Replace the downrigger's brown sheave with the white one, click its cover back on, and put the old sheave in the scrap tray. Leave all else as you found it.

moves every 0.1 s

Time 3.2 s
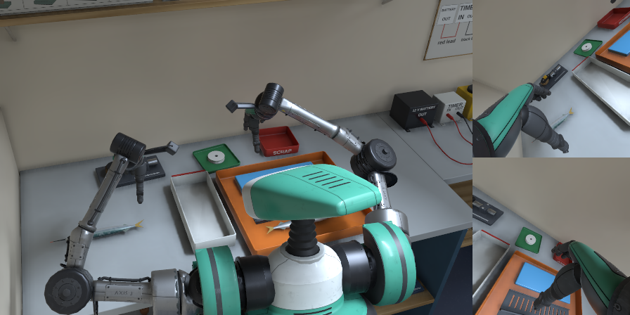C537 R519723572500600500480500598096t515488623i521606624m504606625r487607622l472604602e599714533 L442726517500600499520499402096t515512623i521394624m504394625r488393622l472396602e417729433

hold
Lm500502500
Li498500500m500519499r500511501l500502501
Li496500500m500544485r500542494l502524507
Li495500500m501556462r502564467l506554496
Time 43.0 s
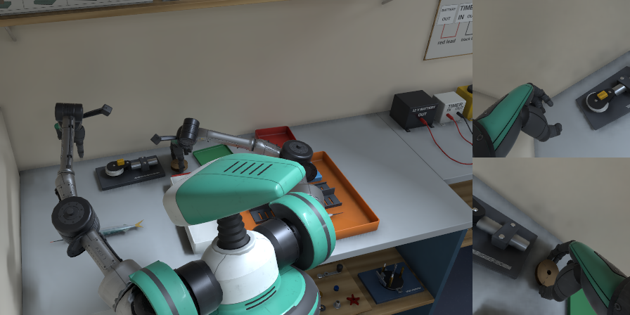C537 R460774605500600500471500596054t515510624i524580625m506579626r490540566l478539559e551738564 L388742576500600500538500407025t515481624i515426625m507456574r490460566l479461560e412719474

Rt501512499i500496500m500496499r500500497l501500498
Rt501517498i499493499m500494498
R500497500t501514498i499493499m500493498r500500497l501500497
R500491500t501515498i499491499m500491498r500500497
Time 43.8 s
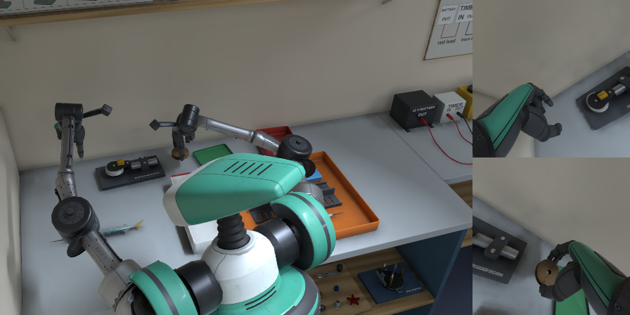C537 R462760606500600500479500598051t515512624i524579625m506579625r490540560l479539554e549733564 L387742576500600500538500407025t515481624i515426625m507456574r490460566l479461560e412719474

R530463512500513500500r500501497l500500498
R541475517500513500500
R546488519500512499500
R548495520500511499500r500501498l500501499
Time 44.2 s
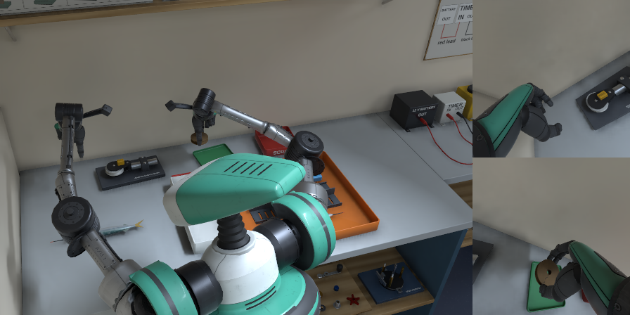C537 R480751613500600500497500600051t515512624i524578625m506578625r490541557l479539553e557729563 L388742576500600500538500407025t515481624i515426625m507456574r490460566l479461560e412719474

R549498520500510500500
R549499520500510500500
R549500520500510499500m500493499r499502499l500501499
R549500520500510499500
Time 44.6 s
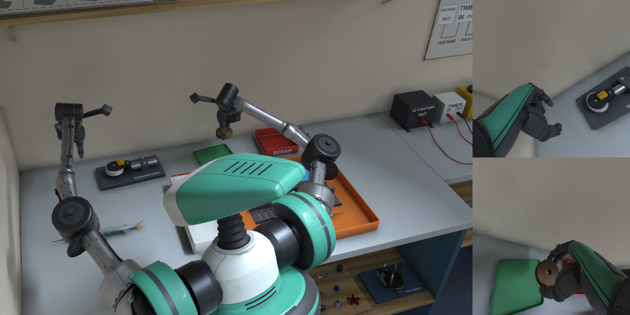C537 R501751622500600500512500599051t515512624i524579625m506579625r490543556l478541551e569730561 L388742576500600500538500407025t515481624i515426625m507456574r490460566l479461560e412719474

R549499520500510500500
R549499520500510500500
R549499520500510500500
R548499520500510499500
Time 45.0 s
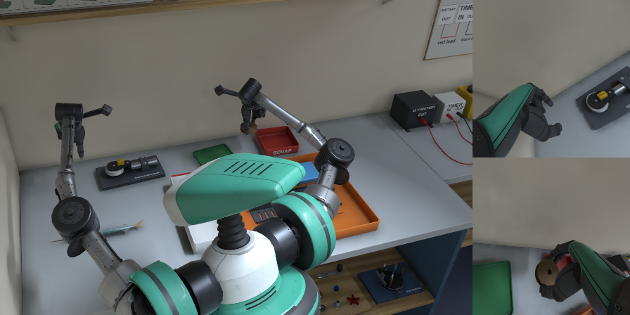C537 R522750630499600500527501596051t514512624i524579625m506579625r489543556l478541551e579731558 L388742576500600500538500407025t515481624i515426625m507456574r490460566l479461560e412719474

R548499520501510499500
R548499520501510500500
R545504518500510500500
R536513514500510500500
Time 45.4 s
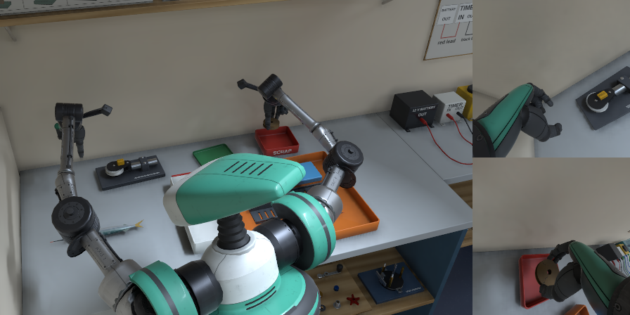C537 R541752638500600500540501591051t514512624i524579625m506579625r489543556l478541551e585732555 L388741576500600500538500407025t515481624i515426625m507456574r490460566l479461560e412719474

R523519509500508500500
R510517504500505499500
R502511501
hold
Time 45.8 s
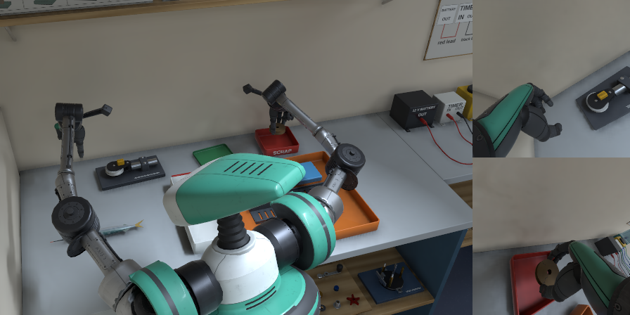C537 R546758640500600500546500589051t514512624i524579625m506579625r489543556l478541551e586733554 L388742576500600500538500407025t515481624i515426625m507456574r490460566l479461560e412719474

hold
hold
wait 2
R500504499
R500511499
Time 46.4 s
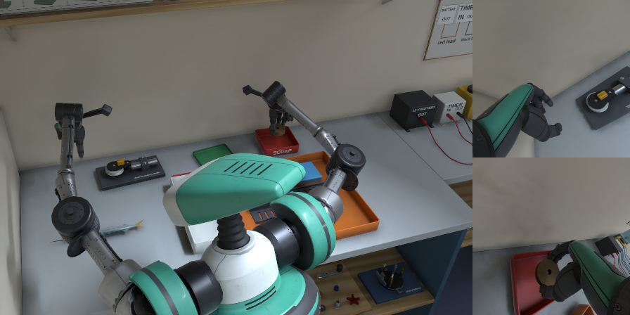C537 R546760640500600500546500589051t514512624i524579625m506579625r489543556l478541551e587734554 L388742576500600500538500407025t515481624i515426625m507456574r490460566l479461560e412719474

R500521499t502516498m500492498l500501500
R500527499
R500525498
R500520498
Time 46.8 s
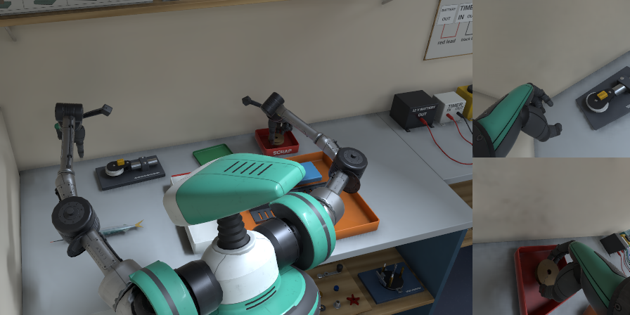C537 R545770639500600500546500589051t515512624i524579625m506579625r489543556l478542551e589736553 L388742576500600500538500407025t515481624i515426625m507456574r490460566l479461560e412719474

R501514499
R501510499
R500505499
hold
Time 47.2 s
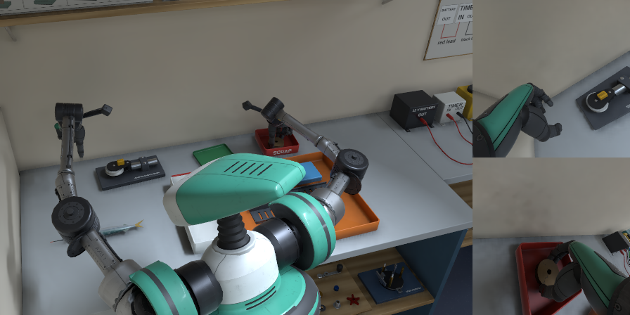C537 R546773639500600500546500589051t515512624i524579625m506579625r489543556l478542551e590737552 L388741576500600500538500407025t515481624i515426625m507456574r490460566l479461560e412719474

hold
Rt500512499i500494499m500494499
R500500500t500504500i500498500m500498500
R500499500t500499500i500501500m500501500
R500498500t500499500i500501500m500501500
R500493500t500498500i500502500m500502500
R500486500t500498500i500503500m500502500
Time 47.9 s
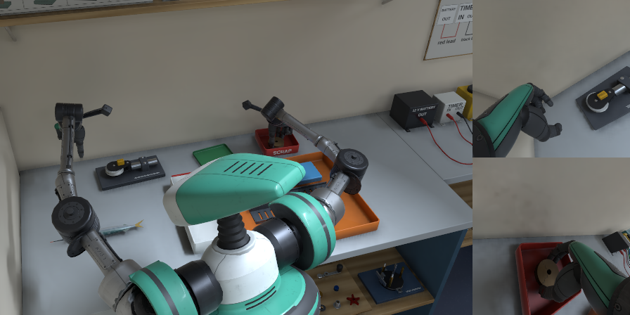C537 R546772639500600500546500589055t515510624i524580625m506580625r489543556l478542551e589737552 L388742576500600500538500407025t515481624i515426625m507456574r490460566l479461560e412719474

R500476499t500495500i500506500m500507500r500499501l500499501
R500468499t500495500i500507500m500508500r500499502l501498504
R499458496m500506500r500498506l501499503
R498452491t500499500r500499504l501498505e496485502
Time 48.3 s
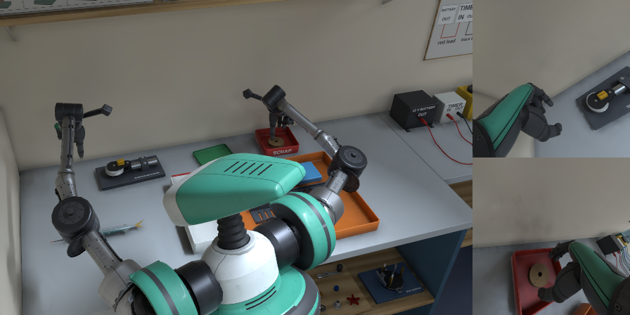C537 R546759639500600500546500589067t515505624i524587625m506588625r490542558l478540554e588734554 L388742576500600500538500407025t515481624i515426625m507456574r490460566l479461560e412719474

R496454478r500498506l500500503e501487499 Le500497499
R495461466r500499505l500500503
R494471460500501500500l501500502
R494480460
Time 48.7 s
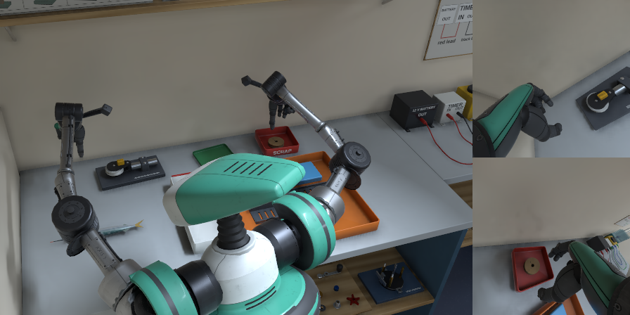C537 R543743626500600501546500589068t515505624i524588625m506588625r490540565l478540558e590730552 L388741576500600500538500407025t515481624i515426625m507456574r490460566l479461560e412718474

R496488470r500500501
R497494481l500500501
R499497491
R500499497
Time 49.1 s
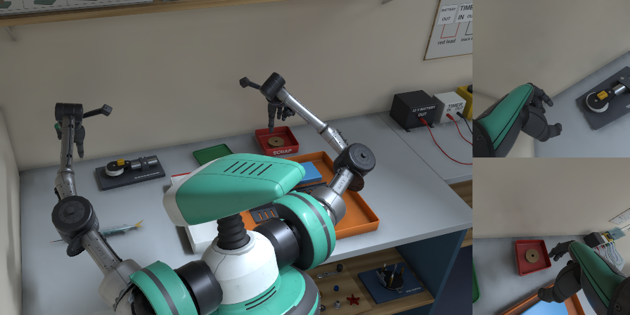C537 R542739617500600500547500588068t515505624i524588625m506588625r490540566l478540559e592730551 L388742576500600500538500407025t515481624i515426625m507456574r490460566l479461560e412718474

Rl501499501
hold
hold
hold
